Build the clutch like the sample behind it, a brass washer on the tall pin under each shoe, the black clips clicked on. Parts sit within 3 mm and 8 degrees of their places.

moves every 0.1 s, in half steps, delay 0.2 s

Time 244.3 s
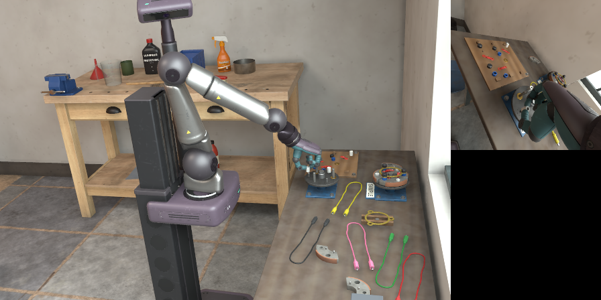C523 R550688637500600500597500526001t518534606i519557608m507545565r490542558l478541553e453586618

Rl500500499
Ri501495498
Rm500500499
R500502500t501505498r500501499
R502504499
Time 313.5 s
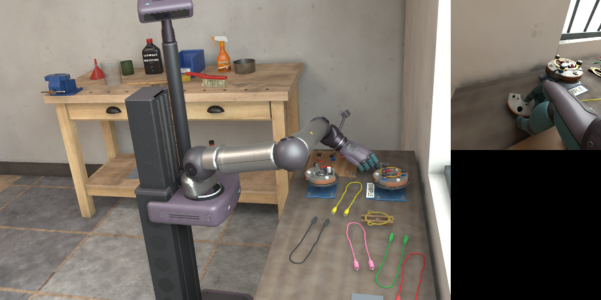C523 R610702663550582529557495418017t516525624i515570625m506544566r490542559l478540554e532650589

Rt500501500i500499500
Rt500498500i500501500
Rt499496500i500503500
Rt499495500i500504500
hold
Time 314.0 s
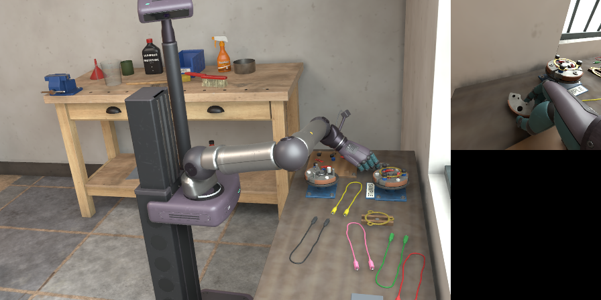C523 R610702663549582529557495418018t516524624i515572625m506544566r490542559l478540554e532650589

Rt499496500i500501500
Rt499496500
Rt499496500
Rt499496501
hold
R499498498t498496501
R499492498498500501500t498496500
R500478500498496504500
R501462502494490509500
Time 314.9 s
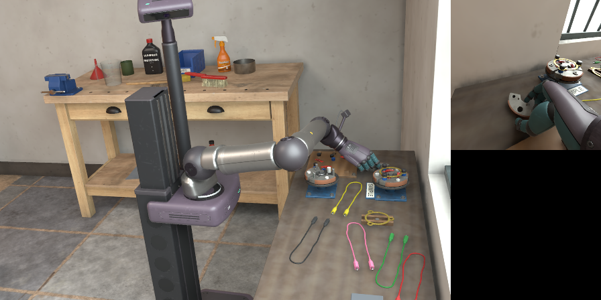C523 R610702663549582529557495418025t517520624i515575625m506544566r490542559l478540554e532650589

R506456501485478520500t500501500m500500503r500500502l500500502
R508456501478468531500i500501500m500500505r500500503l501498503
R512460504472462537500m500500506r500501503l501498503e501470519
R516464506468458538500m500500505r500500502l501499503e508474529
R520466508465458537500r500500502e516478540
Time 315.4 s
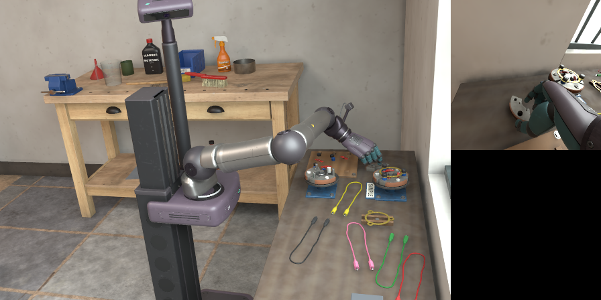C523 R610696663536589527567496426027t515518624i515575625m506544570r490542561l479539556e530645590

R523468508462456537500m500500502e521480551
R524470510460456533500r500500502l500500501e524482559
R523476511462460529500r500499501l500500501
R515484507472472520500r500499501
Rr500499501
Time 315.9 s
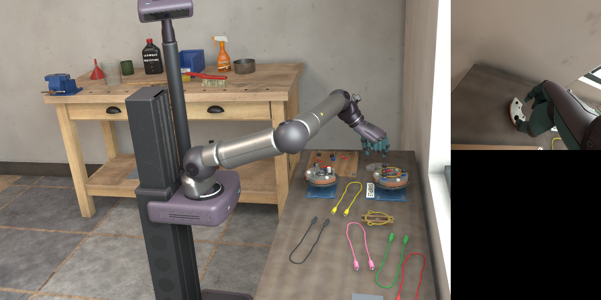C523 R613690664509599511584499446027t515518624i515576626m506543574r490542564l479539558e533640598

R500494500
Rr500499501
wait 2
Ri500501500
Rt500495501i501506501m499500507
Rt500486501i501516501m499507526
Rt500476500i504523500m498531545
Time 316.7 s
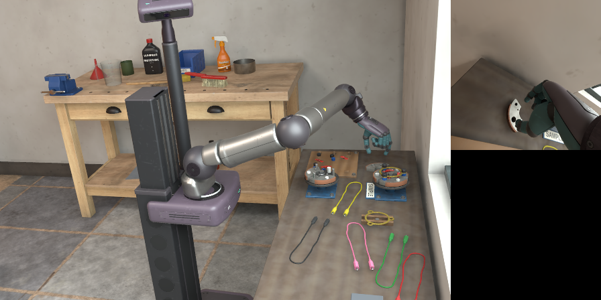C523 R615688664500600499590500457027t515518624i515576626m506543574r490540566l479539559e535639603

Rt500475498i507519499m501556542
Ri505512497m502552524
Ri504506498m501535505
Rm500515500
hold
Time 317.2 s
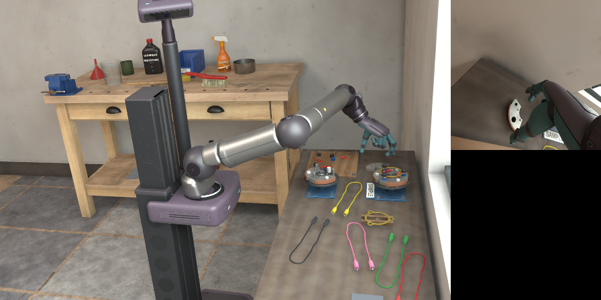C523 R615689664500600499590500457085t515492624i521601626m506583624r490540566l479539559e535639603

Rm500502500
hold
R499500498500492500500t500514502i501493500m500491500
R499504498500472500500t500516501i501491500m500488500
R498508497502448499500t500514501i500491500m500488500e485520452
R498506497502430499500t500509499i500492499m500488500e480530438
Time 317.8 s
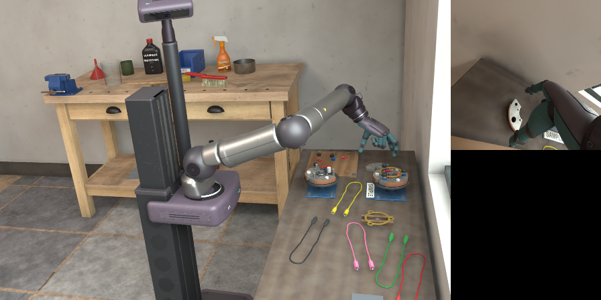C523 R615689665500600499591500458096t515491624i523601626m506604625r490540566l479539559e535639603

R496504498502420499500t500512500i500490500m500488500
R497502500502416499500t500512500i500490500m500488500e482546439
R497502500502414499500t500505500i500489500m500489500
R499502498500414497500t500503500i500496500m500495500e489558454
R499502498500412497500t500498500m500499500
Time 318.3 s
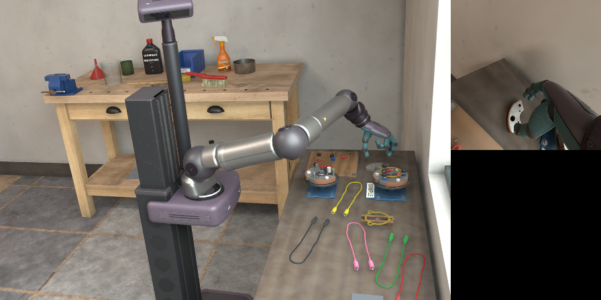C523 R615690664499600499600501501056t515513625i524584626m506584625r490540566l479539559e532644593

R498502497500412497500t500512498i500495499m500494498r500500499e503570476
R498502497502412499500t500501500i500497500m500498500r499500500
R499504498502412499500t501515498i499491499m500492499r500500499
R499504498502412499500t500497501i500501500m500502501r500500501e524562520
R497504500502412499500
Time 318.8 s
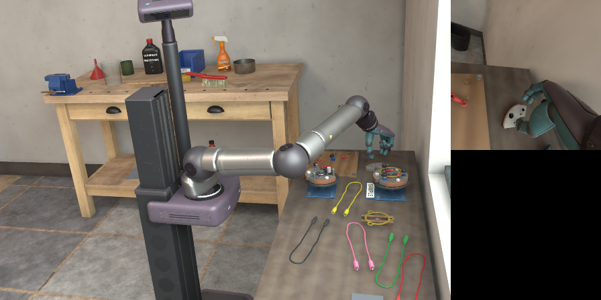C523 R615691664500600499582500557040t515520624i524576625m506575624r490540565l479539559e531656586

R497504500500412500500
R497504500500412500500e538526561
R498504501502414499500
R497508500502418499500t500499500
R497510500502432499500
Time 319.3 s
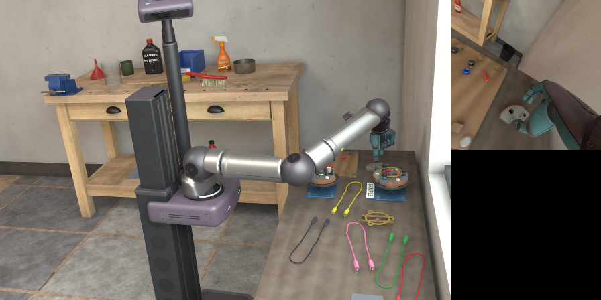C523 R615692664500600500535500594044t515518625i524576625m506577625r490540566l479539559e537665593

R497506500502456499500
hold
hold
hold
hold
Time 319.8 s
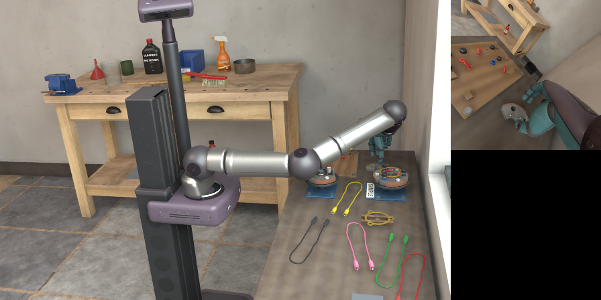C523 R615694664500600501495499600044t515517625i524576625m506577625r490540566l479539559e542665603

R497498500
R497502500
R498514501497500500500e505512507
R498528501
R498538501
R497538500t500506500i500495500m500495500
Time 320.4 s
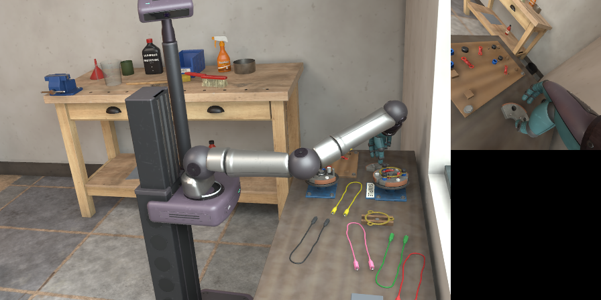C523 R615695664500600500494500600044t515517625i524576625m506577625r490540566l479539559e542666604

R497528500
R497516500m500495500
Rt500505500i500496500m500495500
Rt500505500i500496500m500495500
Rt500505500i500496500m500495500
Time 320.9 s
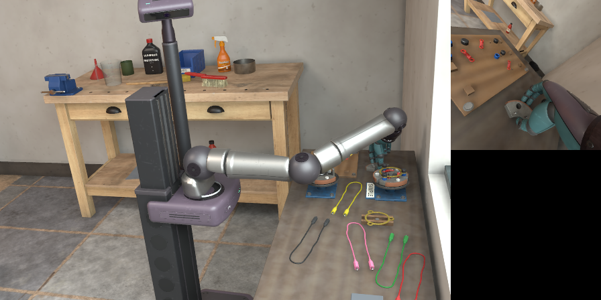C523 R615701665500600500494500600034t515522625i524572625m506572625r490540566l479539559e542669603

Rt500503499i500499500m500498499
Rt501510497i499497499m500496498r500500498l500501499
Rt501517495i499493498m500493497r500500497l501500498
Rt501520495i499492498m500491497l501500497
Ri499491498r500500497l501500497
R497494500t501518495m499490497r500500497
R497484500r500500497l500500498
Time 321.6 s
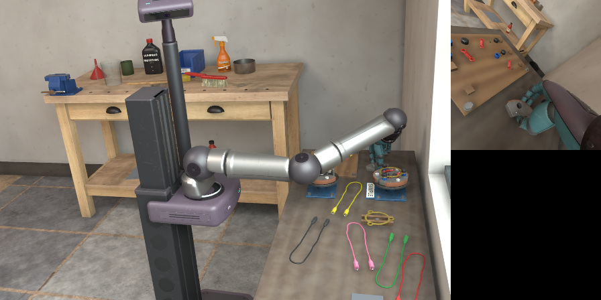C523 R615701665500600500494500600029t515526624i523569625m506569625r490540564l479539557e542670603

R496466498500504500500r500500497l500500498
R493444497500516500500
R484422492500530500500r500501497l500501498e484468467
R468404483500548500500e469464439
R449398473500560500500e445460409
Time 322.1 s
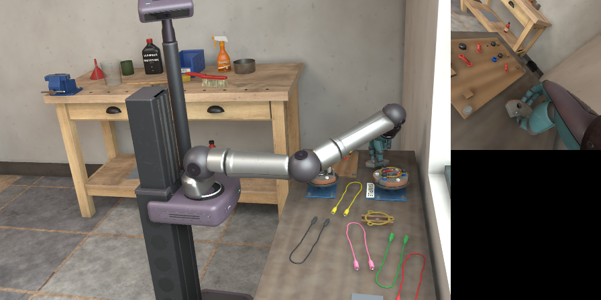C523 R615696665500600499498501600028t515526624i523569625m506569625r490540559l479539554e542667603

R424406458500568500500r499501498l500501499e429460389
R404426448502570499500
R390452441502572499500
R383472438502572499500r500502499l500501499
R379488436500572500500e373462394
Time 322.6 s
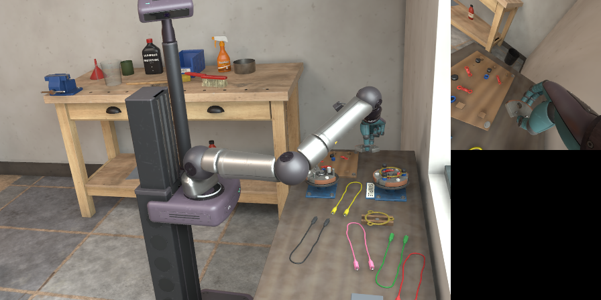C523 R603679657500600499539501592028t515526624i523569625m506569625r490541556l478541552e531659585

R377496437501572502500e369460409
R379504436501570502500e367460423
R387510441501566502500e372462437
R404520451500556500500
R427522463500542500500
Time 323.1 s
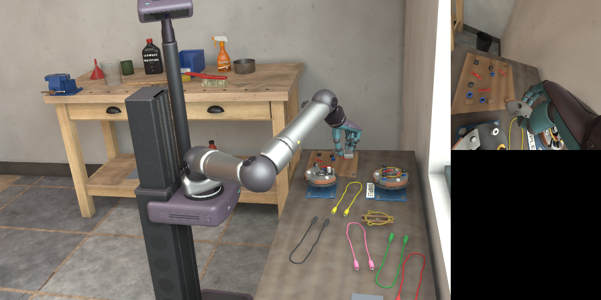C523 R580676644500600499578500562028t515526624i523569625m506569625r490543556l478542551e506651563

R455516478500526500500
hold
hold
hold
hold
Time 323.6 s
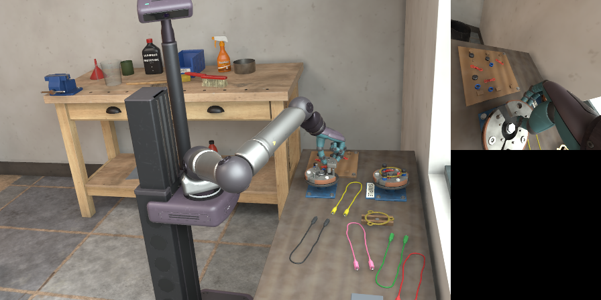C523 R569680638500600499591500542028t515526624i523569625m506569625r490543556l478542551e490647557

hold
hold
R498500501
R500500503
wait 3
R500500500501500502500
R500502500502500503500
hold
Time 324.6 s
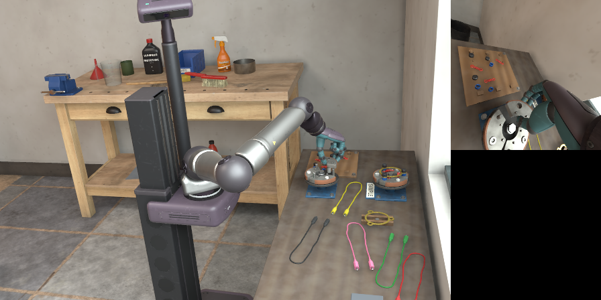C523 R569680638500600499591500542028t515526624i523569625m506569625r490543556l478542551e490646557

R497502500
R499502498501500502500
R500506497
R502508499
R500510500
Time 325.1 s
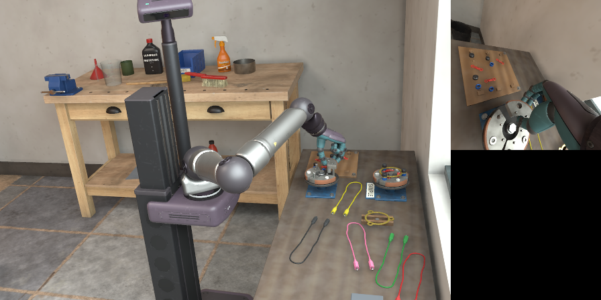C523 R569681638499600500591501542028t515526624i523569625m506569625r490543556l478542551e490647557

R498514501
R497518502
R497518502
R498516501
R498514501e503512498
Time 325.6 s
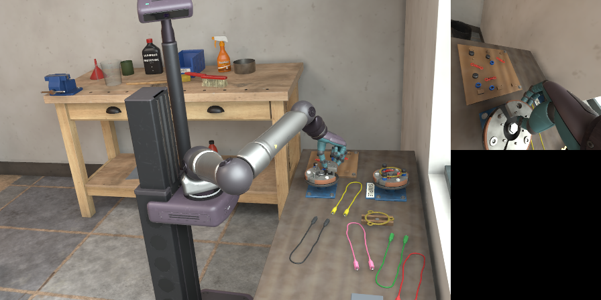C523 R569684638498600501591501542028t515526624i523569625m506569625r490543556l478542551e490648557

R498512501t500513497i500494499m500493498
R498510501t500505499i500498499m500498499
Rt500499500i500501500m500501500
Rt500497500i500503500m500503500
Rt500496500i500503500m500503500
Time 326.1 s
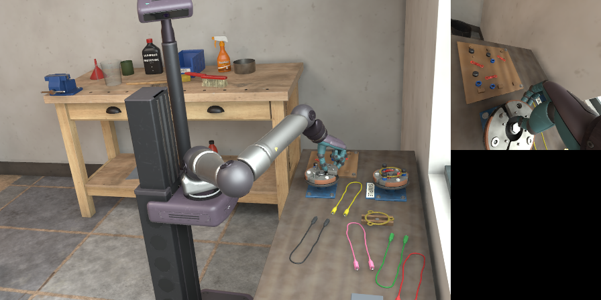C523 R569686638498600501591501542029t515526624i524570625m506570625r490543556l478542551e491650556

Rt500496500
Rt500495500
Ri500499500
Rt500494501
Rt500494501
Rt500493501
Rt500492501
hold
Rt500491501
hold
R494500499t501490502
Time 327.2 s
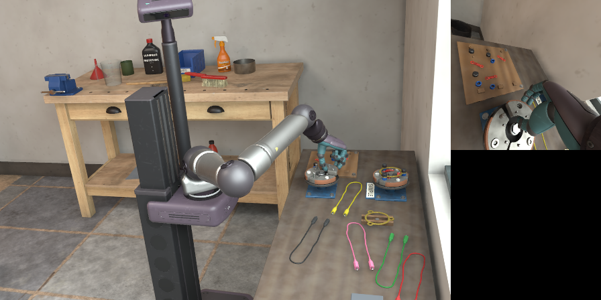C523 R569686638498600501591501542033t515524624i524572625m506573625r490543556l478542551e491650556

R494488499
R495472503t501489502
R497456520t500489501
R499450540e528466522
R503458564t499502499i500501500r500499502l500499501e546462534
R503472574t500506499r500498506l501498505e554466538
R503484559t500506499m501500500r500499505l500498504e541474530
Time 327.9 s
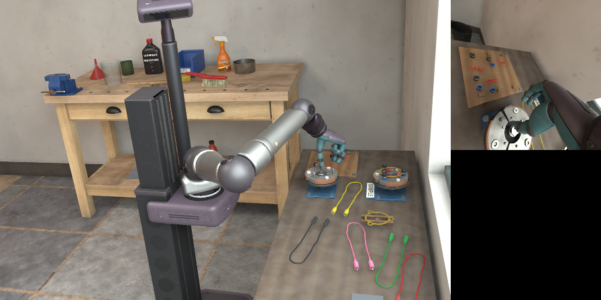C523 R569681640498600501591501542044t515514625i524572625m506573625r490543556l478542551e492646558

Rr500499503l501498504
Rr500498504l501499505
Rl501500504
Rr500499503
Rr500500502
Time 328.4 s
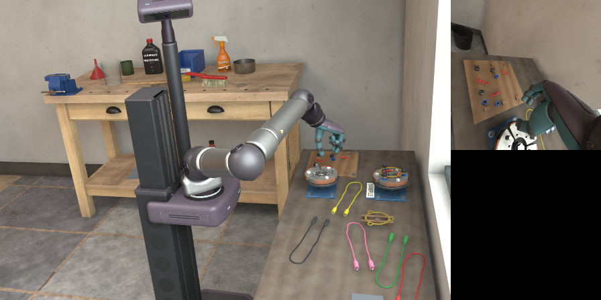C523 R570677650498600500591501542038t515519624i524573625m506573625r490541562l479539557e499641563

hold
Rt499497501i499505502m499496498
Rt499488502i497516502m499483487
Rt500477500i495526500m499473469
Rt500473498i494526497m500476460r500501500
Rt500480497i494517496m501488467
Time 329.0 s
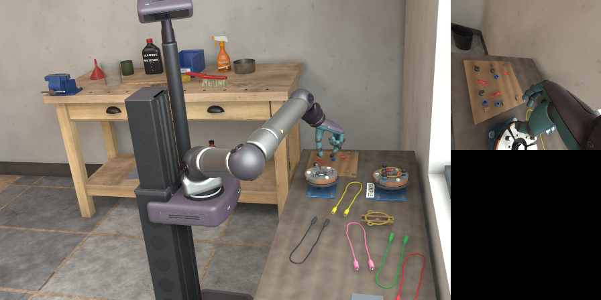C523 R570677650498600501591501542045t515512626i522584627m506561617r490539566l479539559e499641563

Rt500489498
Rm500499493
Rm500500495
hold
Rm500501498e483464507
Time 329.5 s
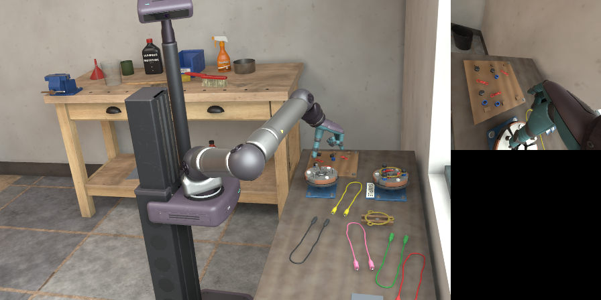C523 R570677650498600501591501542070t515488623i515603625m506543578r490540566l479539559e499641563

Re464430515
Re450404526
Re445396537
Re445398544
R499498498500500500500e448402551
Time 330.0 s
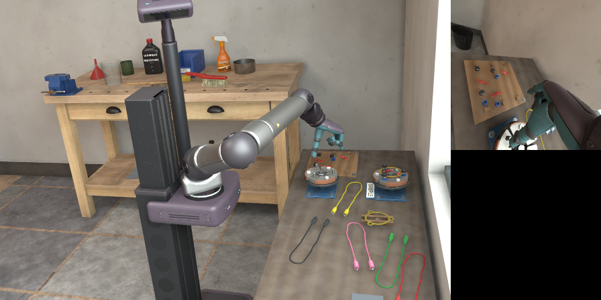C523 R570677650498600500591502542070t515488623i515603625m506544575r490540566l479539559e495633565

Re450406557
Re454412562
Re457418564
Re460426568
Re468438562
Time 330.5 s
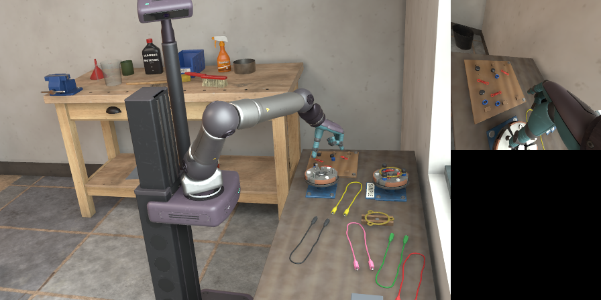C523 R570677650498600500591502542070t515488623i515603625m506544575r490540566l479539559e484613574

hold
hold
hold
hold
hold
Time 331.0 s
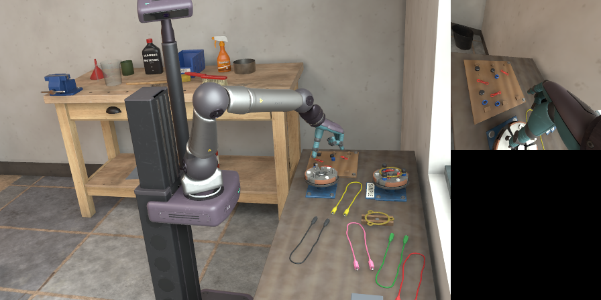C523 R570677650498600500591502542070t515488623i515603625m506544575r490540566l479539559e479602585

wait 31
R499492506500496500500t500514502i500490501
R500486510500492500500t500516501i500488501
R501484519498486501500t500514499i500488500
R502486528498478501500t500509493i500491491
R503488535498474501500t500511486i500489485
R505492538500470503500t501510485i501490484
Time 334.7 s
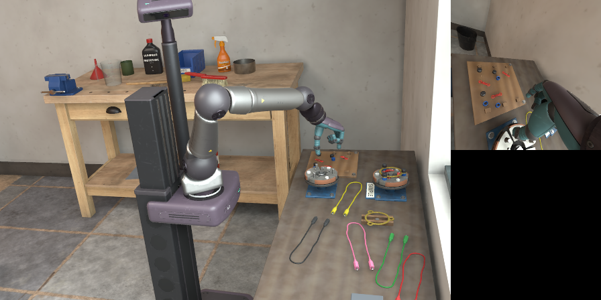C523 R570676652498600500588502547047t515504624i515590625m506544575r490540566l479539559e480603584

R505494541498468504500t501511488i501490490
R506496543497468502500t502512494i502490496
R506500543498468501500t501509498i501491499
R505506541498468501500t501510500i501489500
R505512538498468501500t500507500i500495500
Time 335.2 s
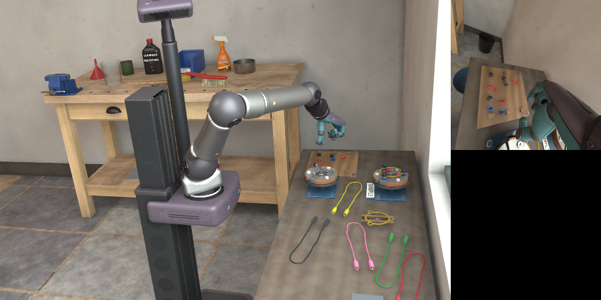C523 R571675660496600497577505564021t517522607i517572608m506544575r490540566l479539559e489609581

R503520535497468502500i501495500
R502526530497468502500t500500499i500499499
R501532526497468502500t500502497i502490495m500500498r500500499l500500499
R502534520498468501500t500499500i500498500m501500500r500500501l500500501
R500536517498468501500t501505498i501495498m500500499r499500500l500499500
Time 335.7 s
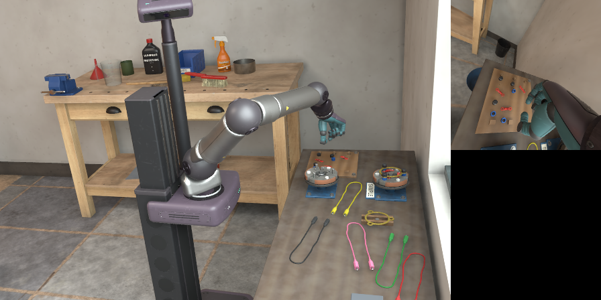C523 R572677666496600495562507578009t517530607i518564608m506544574r490540566l479539559e500615581

R499540513498468501500t502517493i502487493m500500498r500500498l500500498e547552494
R500540510496468501500t500501501i499502501m500500501r500500501l501500500e545552495
R499540508496468501500i498507504r500500501l500500501e544552496
R499540508497468500500i496510505m500500502e540548498
R497540507497468500500
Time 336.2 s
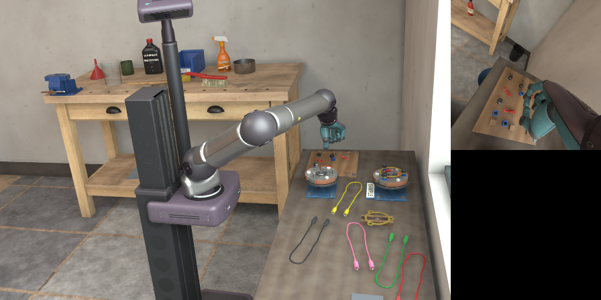C523 R573686670496600492542509590000t518538604i522556605m506543573r490540565l479539559e509624580

R498540504497468500500i498501500
R500538503497470500500i499500500
R498536501498474501500
R498530501498480501500
R497524500498486501500
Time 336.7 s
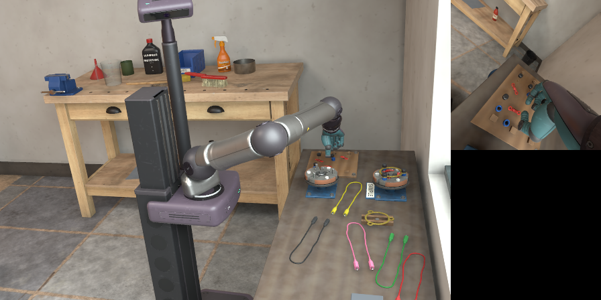C523 R573694671498599489521511597006t517532606i518562608m506543574r490540566l478539560e516633580

hold
hold
R497502500499498498500
hold
hold
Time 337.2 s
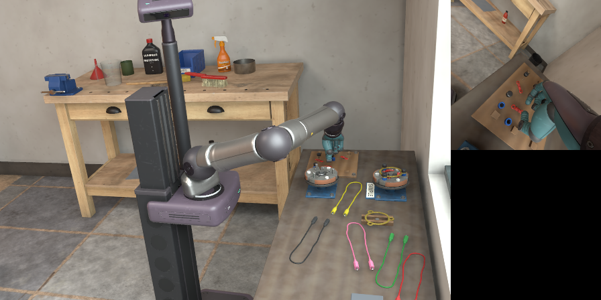C523 R573698671498599488513512598006t517532606i518562608m506543574r490540566l478539560e519637580

hold
R499514498500502500500
R499528498
R499532498501502502500
R499528498t500505500i500495500
R497518500
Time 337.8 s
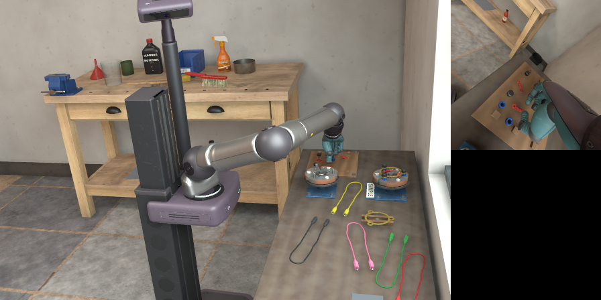C523 R573699671499599488513512598006t517532606i518562608m506543574r490540566l478539560e520637580

R497510500i500495500
R497504500i501495500
Ri501495500
Rt500501500i501495500
Rt500499499i500498498
